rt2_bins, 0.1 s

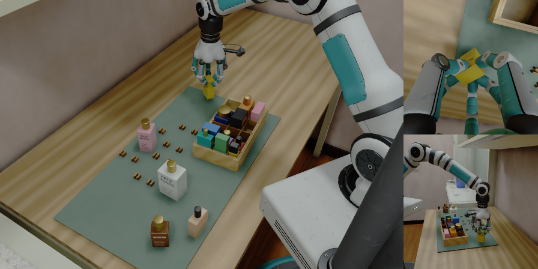R 685 85 852, 0 0 -100, 5 100 0, 20, tips 0 -19 145, 24 -8 146, 7 16 144, -7 16 144, -26 -8 146. Base. Camera -215 538 1545, 66 -31 -69, -42 -91 1

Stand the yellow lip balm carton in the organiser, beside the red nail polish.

0 122 128 140 126 129 124 248 128 128 128 128 128 128 129 128 128 127 127 128 128 128 128 128 128 128
